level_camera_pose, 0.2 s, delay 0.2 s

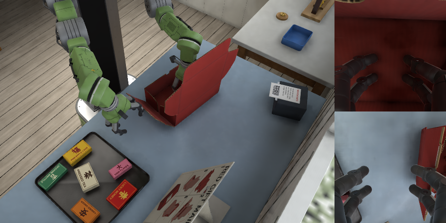R -128 873 621, 27 93 26, 67 -38 64, 66, tips 18 -41 146, 18 40 146, -18 40 146, -18 -41 147. L 85 958 831, 0 100 -1, 72 0 70, 39, tips 18 27 146, 18 -27 146, -18 -28 147, -18 28 147. Base. Camera 976, 1 80 60, 100 -1 0
R468718405527593526567462564066t500500500i500500500m500500500r500500500 L521740458500600499572500570039t500500500i500500500m500500500r500500500 B500500500

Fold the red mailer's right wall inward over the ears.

R484710421527593526567462564066i500501501m500501501 L521742458500600500572500570042i500497501m500499500r500499500
